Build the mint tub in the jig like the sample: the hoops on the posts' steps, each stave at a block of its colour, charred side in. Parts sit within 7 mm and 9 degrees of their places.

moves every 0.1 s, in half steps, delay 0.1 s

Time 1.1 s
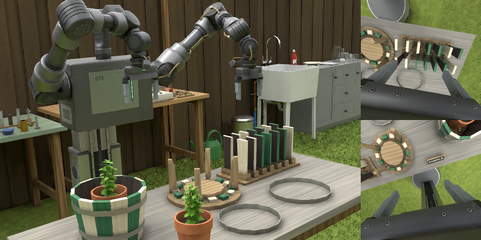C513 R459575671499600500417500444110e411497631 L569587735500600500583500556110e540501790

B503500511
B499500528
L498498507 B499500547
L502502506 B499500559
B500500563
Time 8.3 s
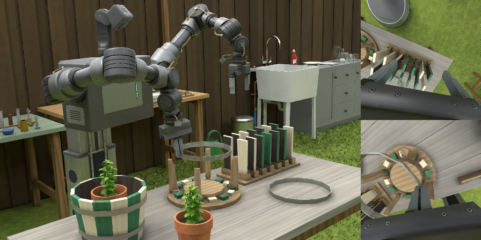C513 R491627659512599505410513458003e448535610 L564587774500600500566500575110e523501819

hold
hold
hold
R500518497502500496500
R501544494502500493500
R499570496
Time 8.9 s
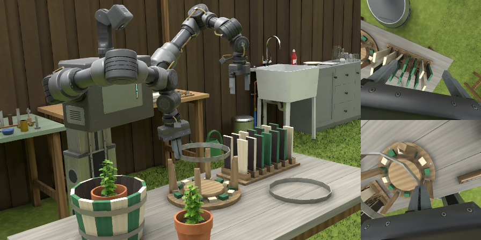C513 R490629660512599506411514457003e448537610 L564587774500600500566500575110e523501819

R500582497502500496500e512562499
R500586500
R500582500
R500562503
R498546501
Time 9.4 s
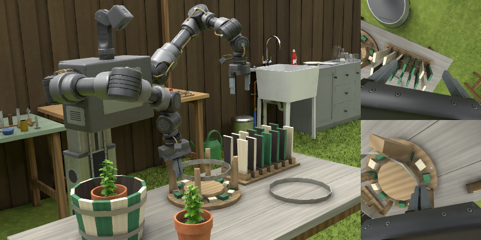C513 R490648659514599507411515457003e451552609 L564587774500600500566500575110e523501819

R500534500
R500528500
R500516500
hold
R500498500
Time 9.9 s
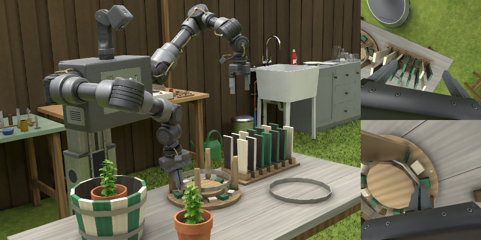C513 R490657659514599507411516457003e452559609 L564587774500600500566500575110e523501819

R498498501
hold
hold
R500500500500500500515
hold
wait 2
